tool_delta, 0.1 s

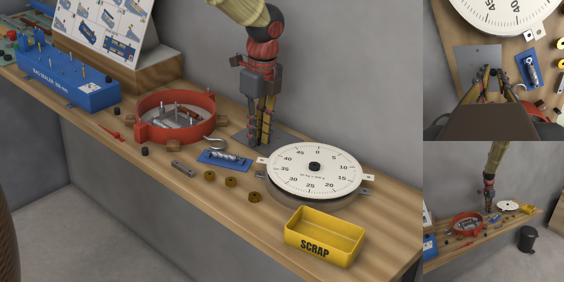R 107 697 1087, -1 100 0, -72 -1 -70, 19. Camera 723, 0 55 84, 100 0 0

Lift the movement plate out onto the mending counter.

R500500500500500500507
